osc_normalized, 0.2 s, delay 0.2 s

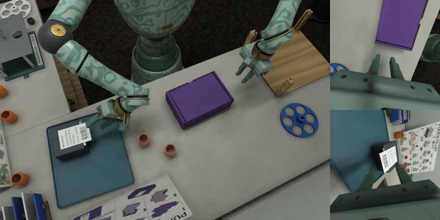R 491 -448 118, -8 -81 -58, -4 -58 82, 57. L 554 125 160, 1 -23 -97, -100 -3 0, 28. Camera 851 -346 907, -36 18 -92, 42 91 1

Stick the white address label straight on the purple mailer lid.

[-0.008, -0.079, -0.058, 0.000, 0.000, 0.000, -0.03, 0.000, 0.000, 0.000, 0.000, 0.000, 0.000, 0.50]
